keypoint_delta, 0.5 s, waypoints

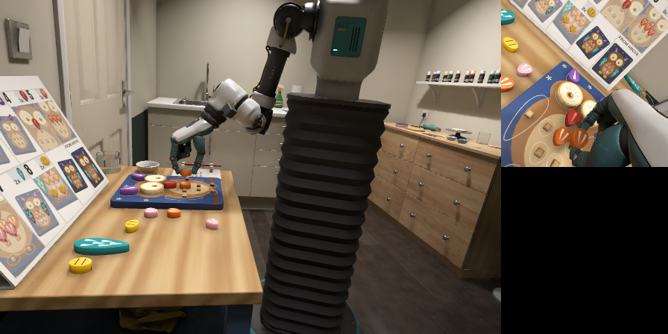R -148 241 745, -1 100 -1, -97 -1 -26, 14, tips 15 26 124, 15 66 125, 6 45 63, -10 42 56, -22 42 51. Base. Camera 305, 3 28 96, 100 -9 0

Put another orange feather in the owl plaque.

R498513510489500497516501509t501508498i501492498m500500500r500500501l500500500 B500500500
